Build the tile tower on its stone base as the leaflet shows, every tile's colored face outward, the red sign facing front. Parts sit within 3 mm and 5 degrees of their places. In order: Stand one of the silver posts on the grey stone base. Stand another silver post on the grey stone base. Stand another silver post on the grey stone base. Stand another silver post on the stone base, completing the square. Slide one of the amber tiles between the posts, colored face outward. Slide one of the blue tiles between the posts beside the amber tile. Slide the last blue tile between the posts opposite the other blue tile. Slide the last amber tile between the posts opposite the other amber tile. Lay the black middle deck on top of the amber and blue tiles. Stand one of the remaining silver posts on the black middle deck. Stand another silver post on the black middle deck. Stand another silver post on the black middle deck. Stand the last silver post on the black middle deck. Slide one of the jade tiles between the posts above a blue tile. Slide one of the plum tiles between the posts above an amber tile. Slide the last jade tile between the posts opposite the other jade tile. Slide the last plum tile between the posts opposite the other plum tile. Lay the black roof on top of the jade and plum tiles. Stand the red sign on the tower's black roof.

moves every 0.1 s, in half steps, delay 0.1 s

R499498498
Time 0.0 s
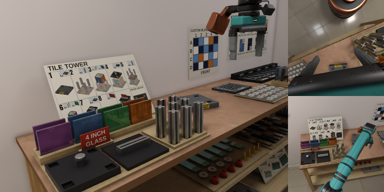C516 R587528443500600500411500455110

B501497500
B504491500
R501498497 B509481500
B514472500
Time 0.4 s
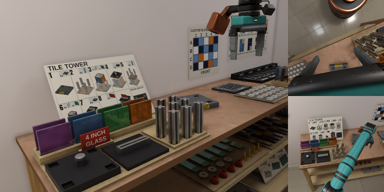C516 R589528446500600500411500455110

B519463500
B523455500
B526448500
B528442500
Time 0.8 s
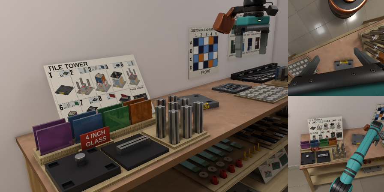C516 R599528459500600500411500455110

B530438500
B531436500
B531435500
B531436500
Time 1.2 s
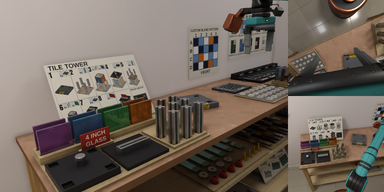C516 R616528482500600500411500455110

B531438500
B529441500
B526446500
R499496496 B523453500
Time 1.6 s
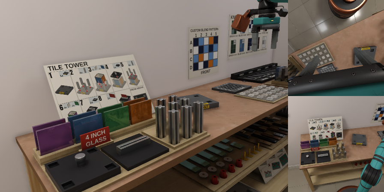C516 R635528507500600500411500455110

B520461500
B515469500
B510478500
B506488500
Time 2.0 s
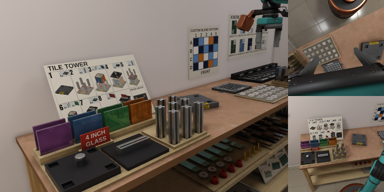C516 R644528518500600500411500455110

hold
hold
hold
hold
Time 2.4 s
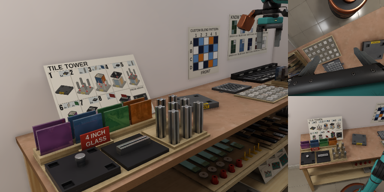C516 R645528519500600500411500455110

hold
hold
hold
R491494494500500500460
R482494488500500500460
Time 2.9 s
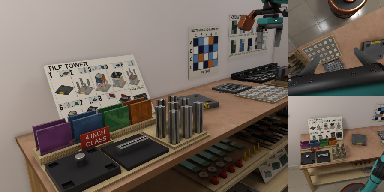C516 R645528519500600500411500455104

R461496478500500500460
R440500468500498500460
R413508457500496500474
R394516446
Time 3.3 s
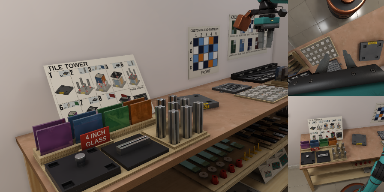C516 R638528516500600499411500454038

R379522439501496502500
R372526435501496502500
R368528432501494502500
R368528432500492500500
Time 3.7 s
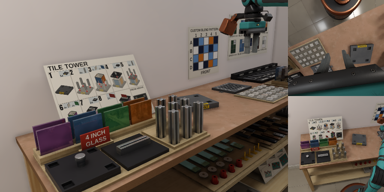C516 R614533504500600500412500452038

R368528432500492500500
R368528432499492503500
R368530432499492503500
R368528432499492503500
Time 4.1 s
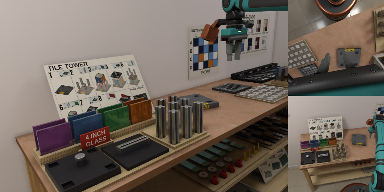C516 R591538493501600500415501447038

R366530433499492503500
R366530433499492503500
R368530432499492503500
R368530432499492503500
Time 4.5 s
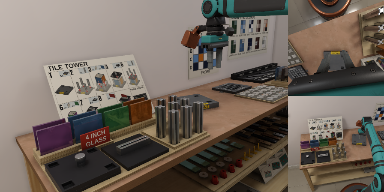C516 R567544481501600500418501443038

R369530434499494503500
R367530435499494503500
R371532437498494501500
R379532439
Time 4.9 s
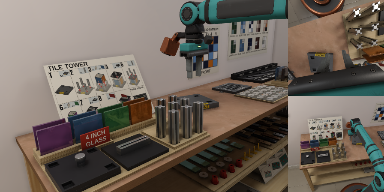C516 R545549470501600501420501440038

R398534448
R418530457499498503500
R445526472
R467522483
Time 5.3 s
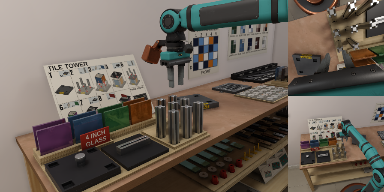C516 R530555463501600500421501439038

R487514492
hold
hold
hold
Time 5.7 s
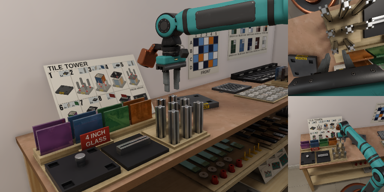C516 R527557461500600500421500439038

hold
hold
R503496501
R504494499
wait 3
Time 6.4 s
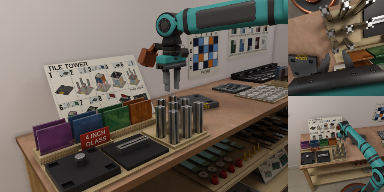C516 R527557461500600500421500439038

R503506501
R504516502
R504532502
R503546501
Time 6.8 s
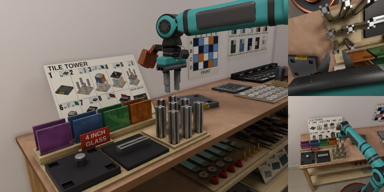C516 R527560462500600500421500439038

R503556501
R502558499
R502546499
R503530498
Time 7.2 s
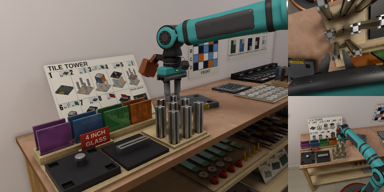C516 R527569462500600500421500439038

R503514498
hold
hold
hold
R502498499500500500462
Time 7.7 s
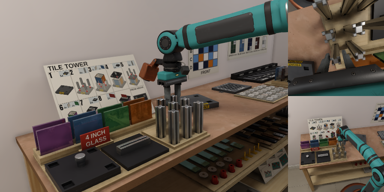C516 R527572462500600500421500439038

hold
hold
hold
R502492499
R502482499
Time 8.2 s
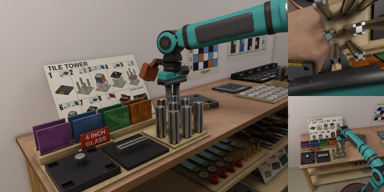C516 R527572462500600500421500439024

R504466502
R506452506
R518446519500502500500
R536448539500504500500
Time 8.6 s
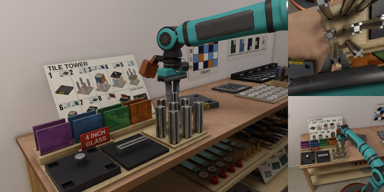C516 R528566462500600500421500439024

R559456566500508500500
R580464591500512500500
R597474608502518499500
R607486616502522499500
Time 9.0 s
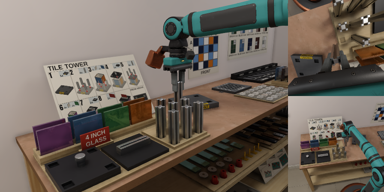C516 R538559474499600499418499443024

R613496617502524499500
R614504616502524499500
R614510616502522499500
R613510614503520498500
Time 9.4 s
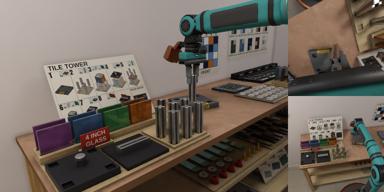C516 R554558492499600499411499454024

R605512603501516497500
R590516587501512497500
R567520564501508497500
R541520540
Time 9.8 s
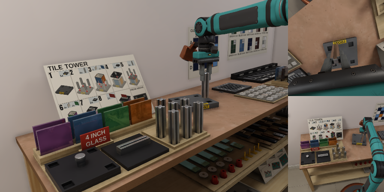C516 R572561511499600499407499464024

R521516520502502499500
R507510507
hold
hold
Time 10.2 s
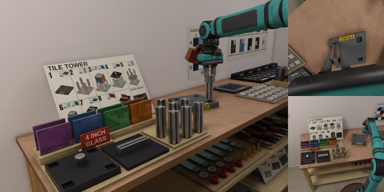C516 R578564517500600500406500465024

hold
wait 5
R501506497
R499514496
R499522498
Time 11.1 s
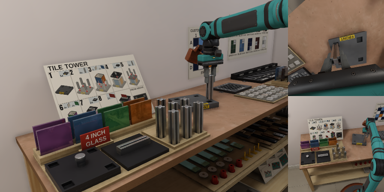C516 R578565517500600500406500465024

R499522498
R500520500
R501516497
R501510497
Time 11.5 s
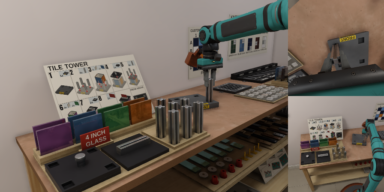C516 R578570517500600500406500465024

hold
hold
hold
R500500500500500500514
hold
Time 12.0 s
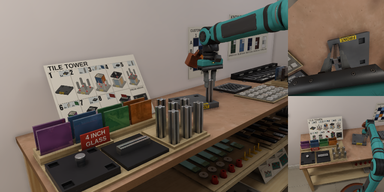C516 R578570517500600500406500465024

hold
R501498497
R501492497
R501480497
R501460497
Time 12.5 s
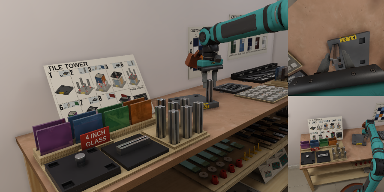C516 R578570517500600500406500465038

R501436497
R497420492
R490416482
R479424461500496500500
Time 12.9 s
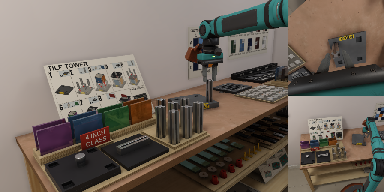C516 R578561516500600500406500465038

R465434434500494500500
R449448406500490500500
R434464380500486500500
R425486367500480500500
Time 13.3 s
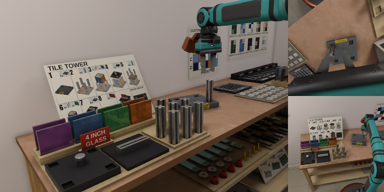C516 R571549504500600501408500462038

R417508363498478501500
R416524364498478501500
R416532364498478501500
R416530364498480501500
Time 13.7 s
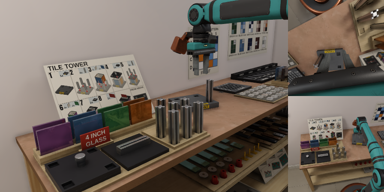C516 R556550481501600501413501450038

R417526366498482501500
R425522377498484501500
R436520394498488501500
R454522420
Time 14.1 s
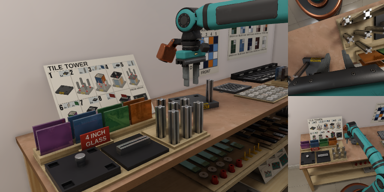C516 R542555459501600501420501441038

R470522448499496503500
R484518472
R494510487
hold
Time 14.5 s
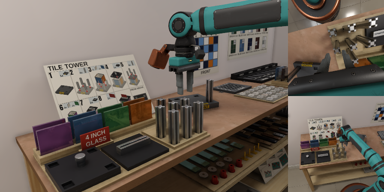C516 R537558450500600501421501439038

hold
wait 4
R503498501
hold
hold
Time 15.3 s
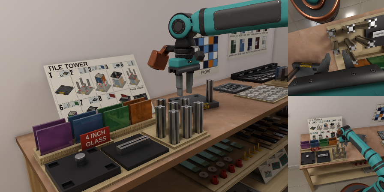C516 R537559450500600501421500439038

hold
R502510499
R502524499
R502546499
R502560499
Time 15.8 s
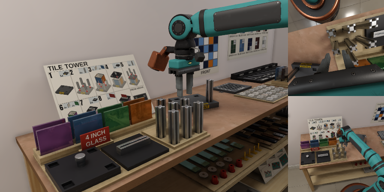C516 R537560450500600501421500439038

R502560499
R503546498
R503524498
hold
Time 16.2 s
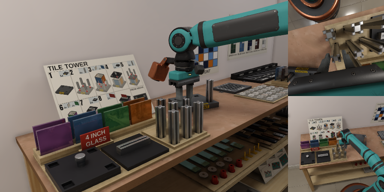C516 R537571450500600500421500439038

hold
hold
R502498499500500500462
hold
hold
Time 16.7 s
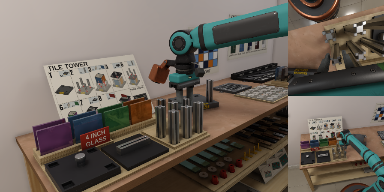C516 R537572450500600501421500439028

hold
R502496499
R500488500
R500476500
R501462502
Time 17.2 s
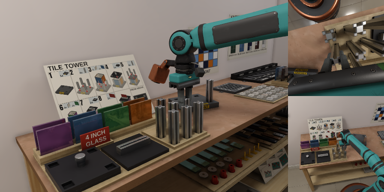C516 R537572450500600500421500439024

R506452508
R512452533500502500500
R520456559
R529466594500506500500
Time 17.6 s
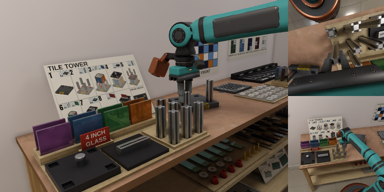C516 R538564453500600500421500439024

R538472617500508500500
R544480637500512500500
R549486645502514499500
R552494648502516499500
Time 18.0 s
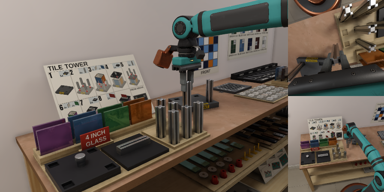C516 R543560470499600500418499442024

R554500649502518499500
R556504648502518499500
R556506648502518499500
R556506648502518499500
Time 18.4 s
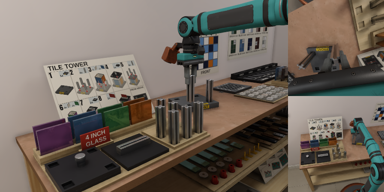C516 R552559497499600499413499451024

R553506647502518499500
R552506646502516499500
R548506639502514499500
R541508622502510499500
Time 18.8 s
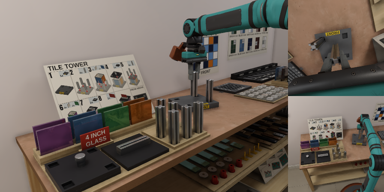C516 R561561523499600500408499461024

R534510600502506499500
R523514566
R514514539
R506510516
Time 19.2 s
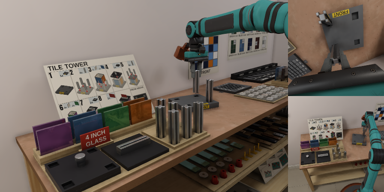C516 R567563542500600500406500465024

hold
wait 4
R501498497
hold
hold
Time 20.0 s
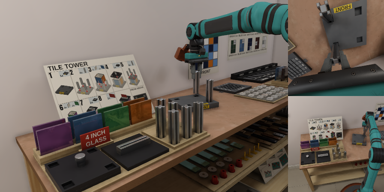C516 R568565544500600500406500465024

hold
R501504497
R501512497
R501520497
R499524498
R499522498
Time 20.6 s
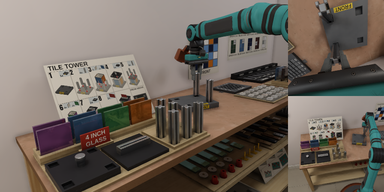C516 R568568544500600500406500465024

R499516498500502500500
R502508499
hold
hold
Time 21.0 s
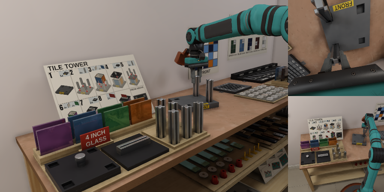C516 R568570544500600500406500466024

R500500500500500500514
hold
hold
R501498497
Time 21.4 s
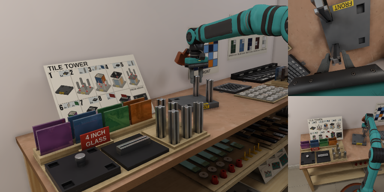C516 R568571544500600500406500466038

R501492497
R501482497
R501460497
R501434497
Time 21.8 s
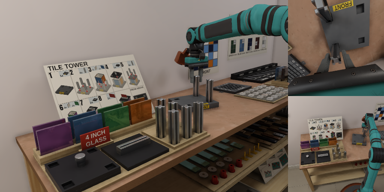C516 R568568544500600500406500466038

R499416491
R493410483500498500500
R483416463500496500500
R470428438500494500500
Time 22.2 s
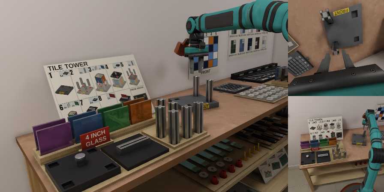C516 R567554541500600500406500465038

R455442408500492500500
R441458383500490500500
R430474367500488500500
R423490361500486500500
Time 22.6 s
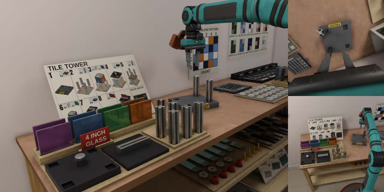C516 R557546523500600501408500460038

R420504359500486500500
R416514361498484501500
R416520364498484501500
R414524365498484501500
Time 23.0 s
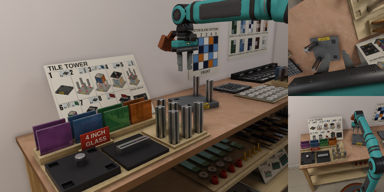C516 R543548499500600501413501451038

R416526364498484501500
R417524363498484501500
R420522363498486501500
R421522365498488501500
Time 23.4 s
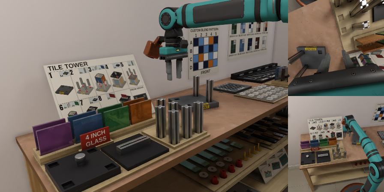C516 R528552476501600501418501443038

R430522374498490501500
R442522392
R458522420498496501500
R474522447
